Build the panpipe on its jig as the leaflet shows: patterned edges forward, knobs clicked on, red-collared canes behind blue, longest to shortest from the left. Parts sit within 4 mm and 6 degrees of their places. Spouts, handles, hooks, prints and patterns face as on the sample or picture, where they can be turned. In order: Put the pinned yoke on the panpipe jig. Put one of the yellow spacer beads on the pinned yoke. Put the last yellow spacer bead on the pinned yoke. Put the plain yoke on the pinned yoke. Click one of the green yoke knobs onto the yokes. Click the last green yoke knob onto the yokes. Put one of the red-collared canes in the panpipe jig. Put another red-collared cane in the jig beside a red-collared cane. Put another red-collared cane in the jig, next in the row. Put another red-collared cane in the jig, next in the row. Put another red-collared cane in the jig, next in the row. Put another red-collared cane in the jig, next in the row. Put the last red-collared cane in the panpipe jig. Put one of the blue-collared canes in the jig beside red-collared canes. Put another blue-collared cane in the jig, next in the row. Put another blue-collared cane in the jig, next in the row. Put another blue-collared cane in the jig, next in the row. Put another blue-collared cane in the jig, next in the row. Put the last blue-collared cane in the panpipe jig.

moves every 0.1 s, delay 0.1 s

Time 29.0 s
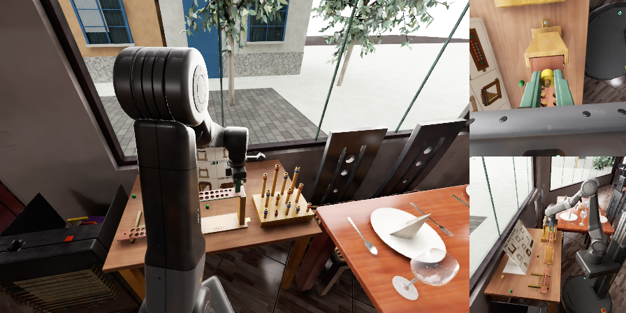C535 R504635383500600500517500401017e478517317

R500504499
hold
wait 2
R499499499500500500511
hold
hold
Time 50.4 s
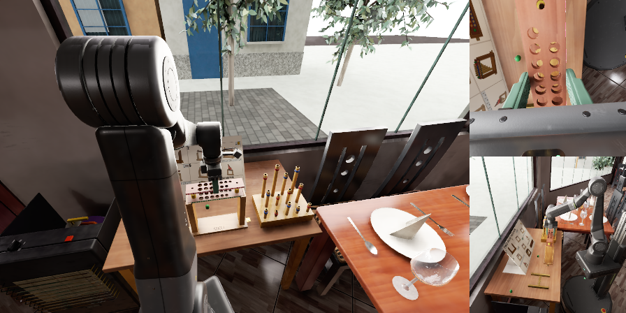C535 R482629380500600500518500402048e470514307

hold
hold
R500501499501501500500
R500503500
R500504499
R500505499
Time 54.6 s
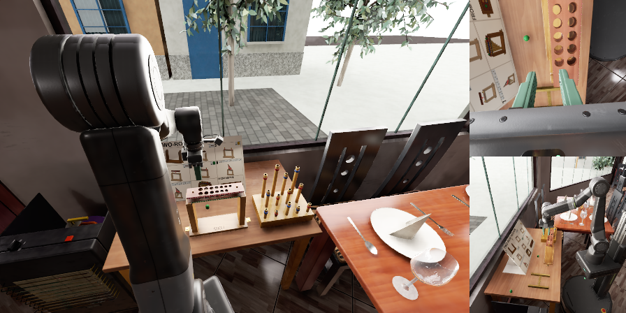C535 R464620386501600500517500401031e466513306

R453521516
R453522516
R454522516
R454521516
R454521515
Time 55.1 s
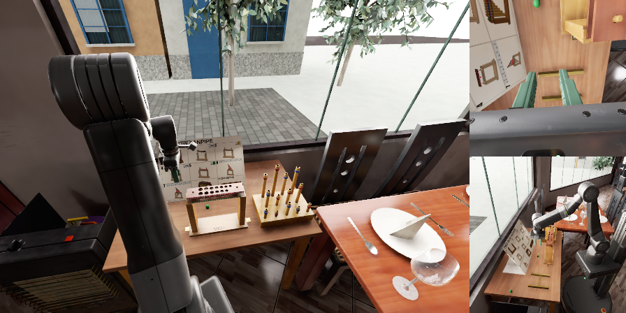C535 R439632395501600500517500401031e455519319

R454521515
R454521515
R454521516
R454521516
R454521516
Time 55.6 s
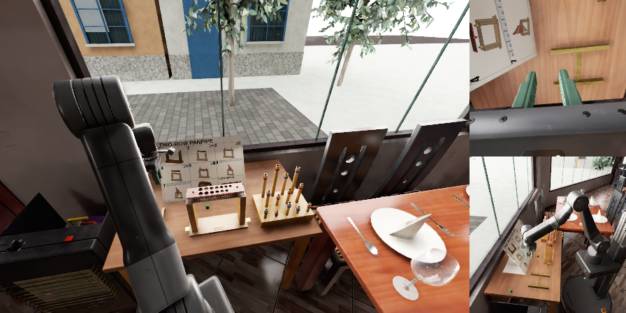C535 R416642403501600500517500401031e440530332

R454521515
R454521515
R454521516
R454521516
R455521515500499501500
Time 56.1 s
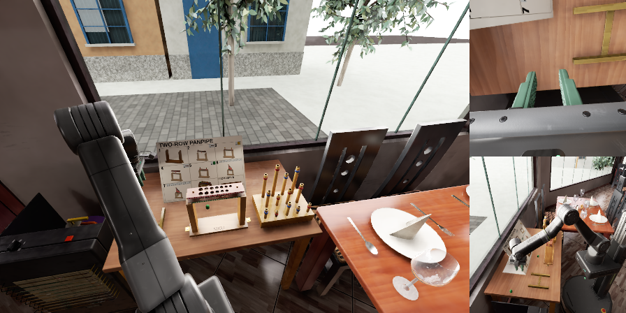C535 R389655413501600500517500401031e424545341

R456524515
R459528514
R469534511
R480537507
R490531503
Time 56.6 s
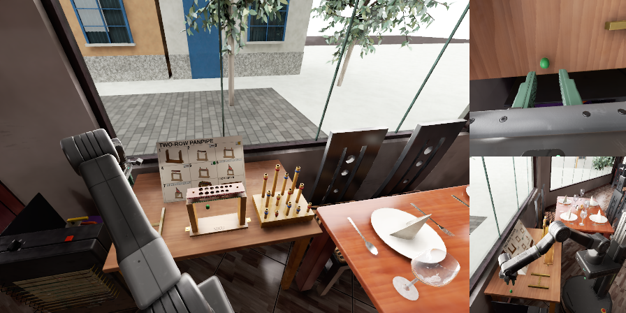C535 R368671420501600499518499402031e410566349

R497521501
R501509500
hold
hold
hold
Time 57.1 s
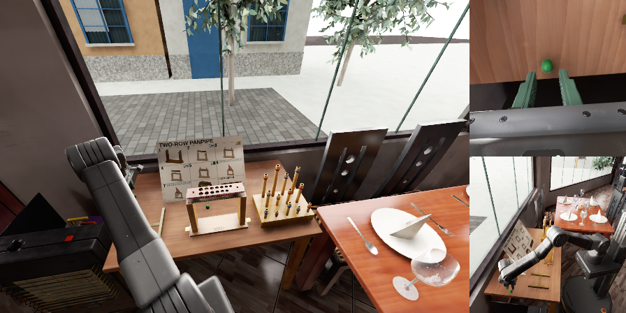C535 R366679421500600500518500402031e407574351

hold
hold
R502499500
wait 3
R501505499
R501511499
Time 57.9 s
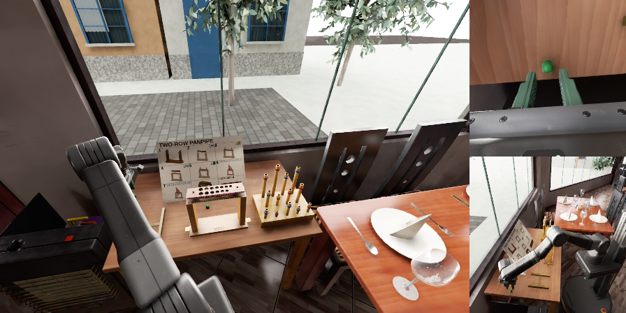C535 R367679421500600500518500402031e407574351

R501517500
R501518500
R501515500
R501511499
R501506499
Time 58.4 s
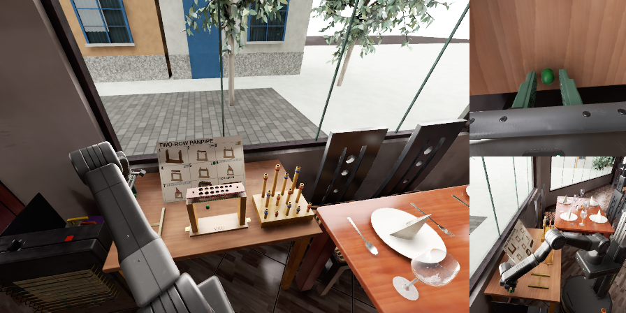C535 R367688421500600500518500402031e406579353

hold
hold
R500499500500500500469
hold
R501499499
hold
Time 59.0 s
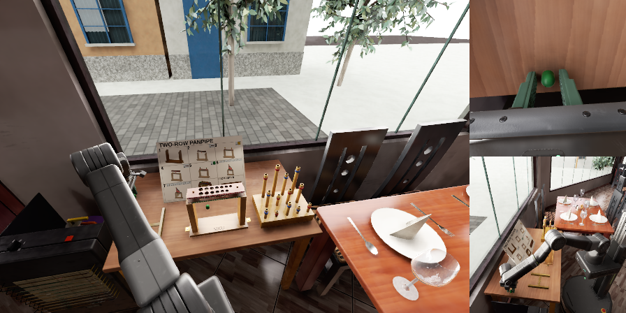C535 R367689421500600500518500402031e405580353

hold
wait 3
R501491500
R502481499
R510469495
R520464490
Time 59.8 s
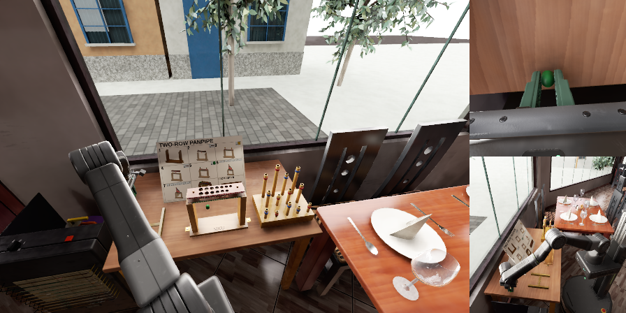C535 R367685421500600500518500402018e406577352

R531464485
R538469481500500500500
R542472480
R543473479
R543473479
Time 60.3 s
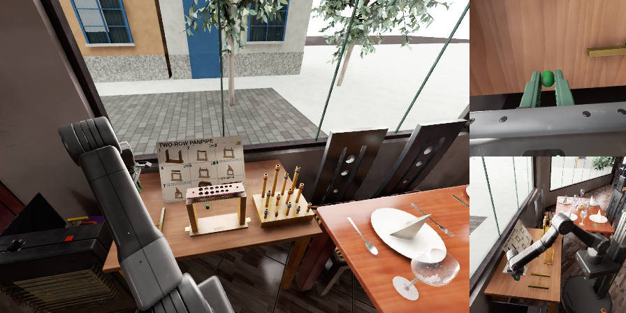C535 R381670414500600500518500402018e417555346

R543473480
R543473479
R543472479
R542472479
R542473480
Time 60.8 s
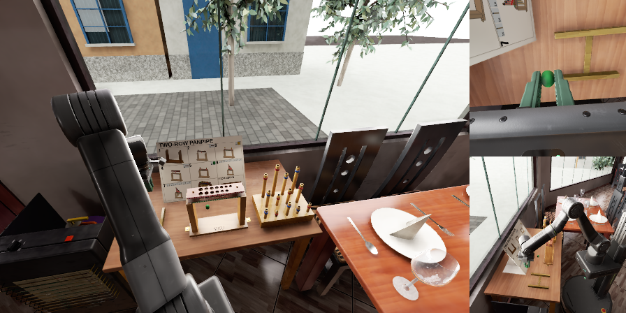C535 R406654402500600500518500402018e433536335

R542473479
R542473479
R542473479
R542473480
R543472480
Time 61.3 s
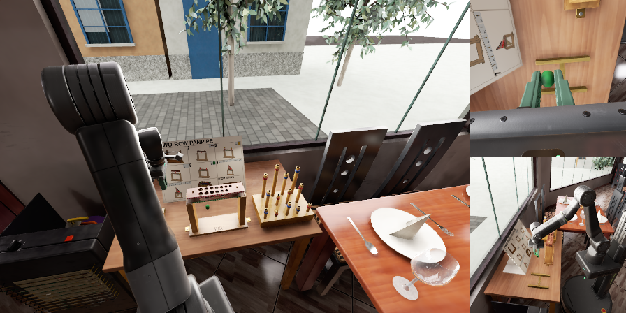C535 R429640391500600500518500402018e448522322

R543472479
R542473479
R541475479
R539483480
R535494483
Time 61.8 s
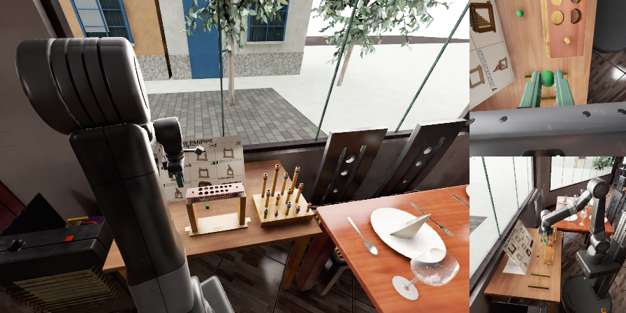C535 R451625380499600500518500402018e462514305

R521506490
R508513496
R501510499
hold
hold
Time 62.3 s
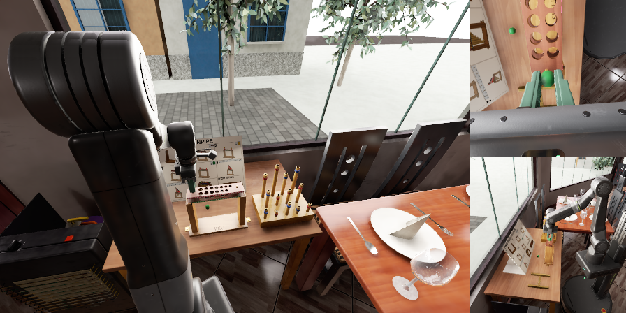C535 R461627376500600500518500402018e465513302

hold
hold
R499500500
R498500500
hold
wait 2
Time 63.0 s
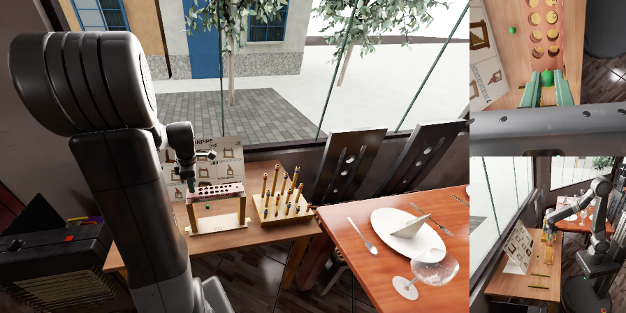C535 R461627376500600500518500402018e465513302

R501503500
R501506500
R501507500
R500507499
R500507499
R500507499
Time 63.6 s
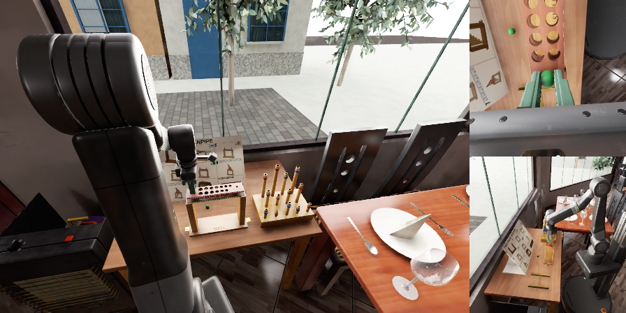C535 R461630376500600500518500402018e465513304

R500508499
R500511499
hold
hold
R500505500
R500501499499500500511
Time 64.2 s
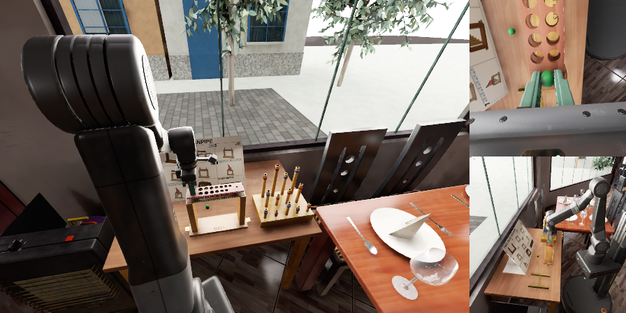C535 R461632377500600500518501402018e464513306

hold
hold
hold
R500499500
hold
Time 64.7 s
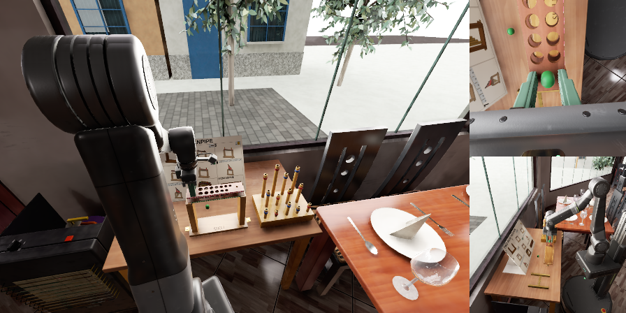C535 R461632376500600500518500402029e464513305

hold
hold
R500492499
R500483500
R501474507
R503472516500500500503
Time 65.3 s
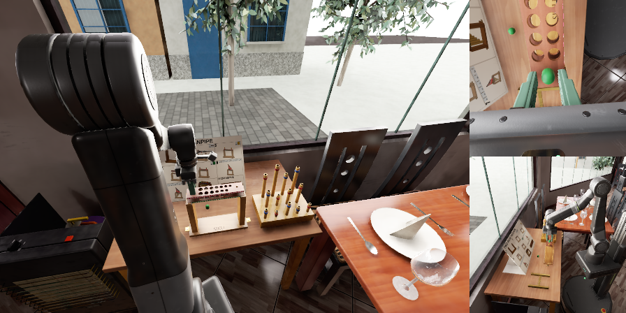C535 R461628376500600500518500402029e465513303

R506490529
R508512539
R508529540
R507536535
R506542527
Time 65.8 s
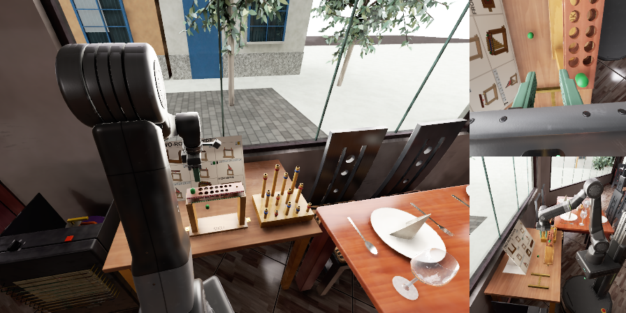C535 R464628392500600499518499402032e464517316

R505546521
R503548515
R502550510
R501551504
R500550501
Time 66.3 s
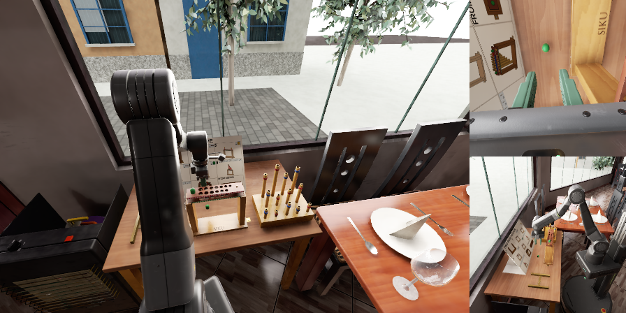C535 R466650403500600499518499402032e462529338

R500547500501500500500
R500543499
R500532499
R500520499
R500508499
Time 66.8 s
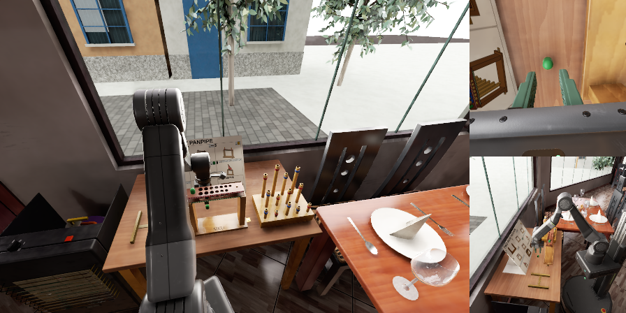C535 R467677403500600499518499402032e459541353

hold
R500499499
hold
R500500499
R500505498
R500511498
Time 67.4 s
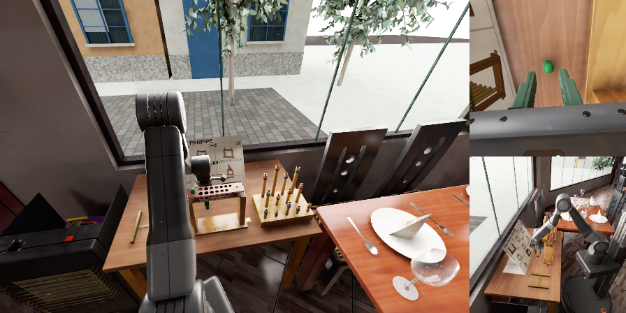C535 R467680404500600500518500402032e459543354

R500516499
R500518499
R500516499
R500512499
hold
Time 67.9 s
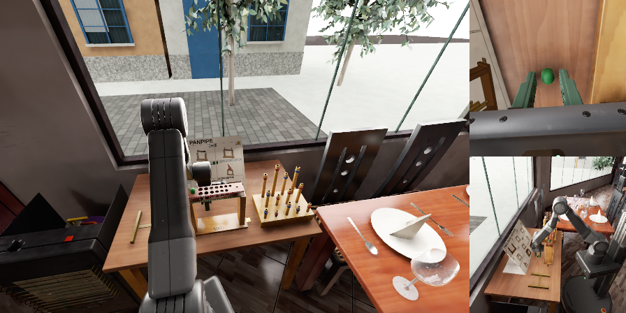C535 R467688403500600500518500402032e458548359

R500501499
hold
R500499499500500500468
hold
hold
hold
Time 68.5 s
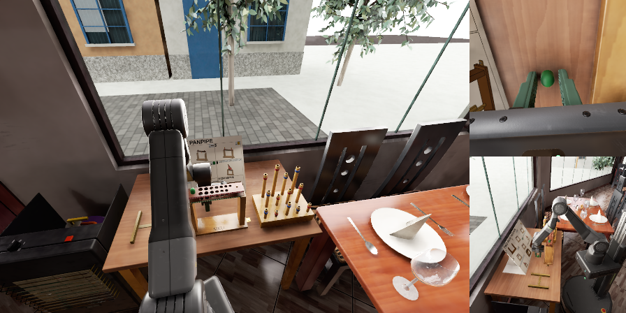C535 R467689403500600500518500402020e458549360

hold
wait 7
R500491499
R500480499
R500466498
R500455498
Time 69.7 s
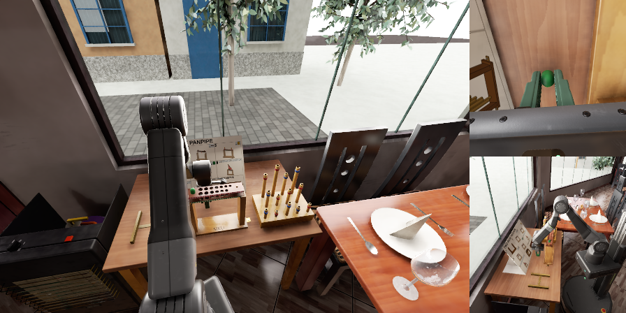C535 R467684403500600500518500402018e458546357

R501448498
R502447498
R505447496
R509447494
R515448491
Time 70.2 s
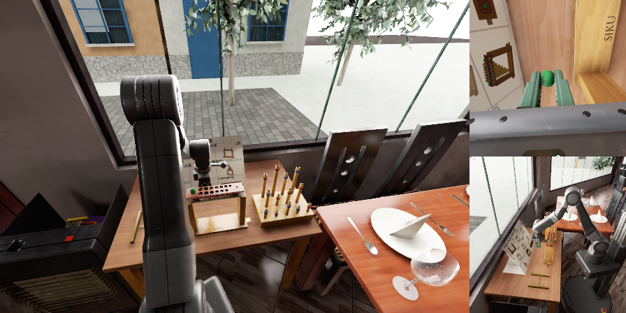C535 R469656402500600500518500402018e462531341

R519450488
R524453486
R528457484
R532461481
R535464479
